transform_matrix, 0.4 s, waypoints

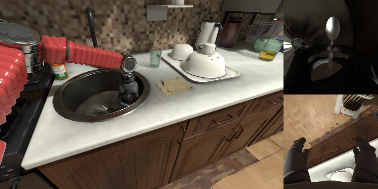R 461 -255 1061, -1 0 -100, -26 96 0, 126, tips 18 -74 147, 18 74 147, -18 74 147, -18 -74 146. L 606 308 743, 0 0 -100, 49 -87 0, 3, tips 18 11 130, 18 -8 131, -18 -12 130, -18 12 131. Camera 170 37 1182, 73 34 -59, 42 -91 0
right matrix: -0.965 -0.264 -0.005 0.461 -0.264 0.965 -0.001 -0.255 0.005 0.000 -1.000 1.061; gripper: 0.126; thumb: 0.018 -0.074 0.147; index: 0.018 0.074 0.147; middle: -0.018 0.074 0.147; ring: -0.018 -0.074 0.146
left matrix: 0.871 0.492 -0.002 0.606 0.492 -0.871 0.003 0.308 0.000 -0.004 -1.000 0.743; gripper: 0.003; thumb: 0.018 0.011 0.130; index: 0.018 -0.008 0.131; middle: -0.018 -0.012 0.130; ring: -0.018 0.012 0.131

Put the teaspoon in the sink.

right matrix: -0.964 -0.264 -0.005 0.461 -0.264 0.965 -0.001 -0.255 0.005 0.000 -1.000 1.062; ring: -0.018 -0.074 0.147
left matrix: 0.870 0.492 0.003 0.606 0.492 -0.870 0.003 0.308 0.004 -0.001 -1.000 0.707; gripper: 0.000; thumb: 0.018 0.008 0.129; index: 0.018 -0.002 0.127; middle: -0.018 -0.005 0.127; ring: -0.018 0.006 0.128
